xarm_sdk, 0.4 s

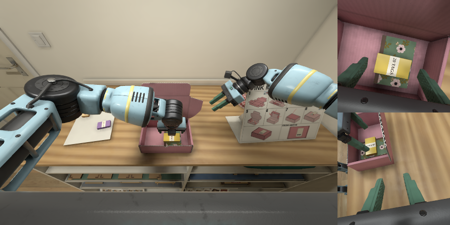R 547 -219 173, -1 64 -77, 100 1 0, 38. L 458 -13 84, 32 0 -95, -1 -100 0, 96. Base. Head 0 46. Camera 114 0 569, 70 0 -72, 0 -100 0
right.set_servo_cartesian([547.3, -219.2, 172.8, -180.0, -39.8, 90.4])
right.set_gripper_position(291)
left.set_servo_cartesian([457.5, -12.7, 84.0, 179.8, -18.5, -0.3])
left.set_gripper_position(743)
base.move(0.0, 0.0, 0.0)
head.move(0.1, 45.9)

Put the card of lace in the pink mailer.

right.set_servo_cartesian([547.1, -218.8, 172.1, -179.9, -39.8, 90.4])
left.set_servo_cartesian([463.3, 59.8, 111.7, 179.6, -14.8, 2.7])
